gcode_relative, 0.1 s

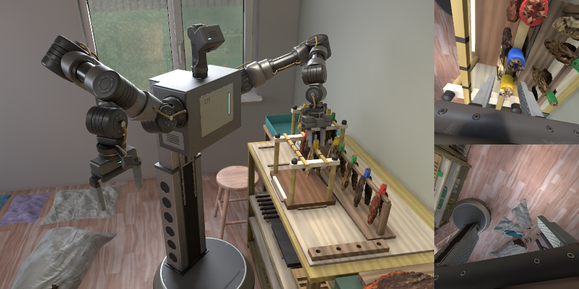R 270 -599 404, 0 0 -100, 0 -100 0, 110. L 467 238 254, 18 -18 -97, 71 71 0, 44. Camera 940 -1033 931, -55 70 -46, 79 61 -3

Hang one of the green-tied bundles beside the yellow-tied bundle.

T2 G91 G1 X0.1 Y-0.1 Z9.8
